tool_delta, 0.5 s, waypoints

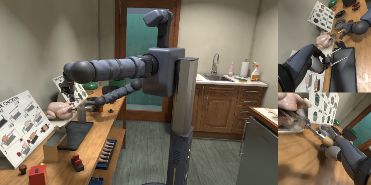R -348 610 1472, -16 95 26, -40 -30 87, 0, tips 41 77 94, 20 40 66, 7 38 66, -10 34 61, -20 33 60. L -399 374 1141, 1 100 0, 52 0 -86, 7, tips 15 -31 124, 15 -61 125, 7 -45 63, -10 -43 56, -22 -42 51. Base. Camera 613, 1 27 96, 100 -4 0

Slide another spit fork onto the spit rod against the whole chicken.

R500505497497502500500t498504497i501501496m501502497r499502496l501502497 L501500499500500500493t506462482i508538479m500501501r500500500l501500500 B500500500
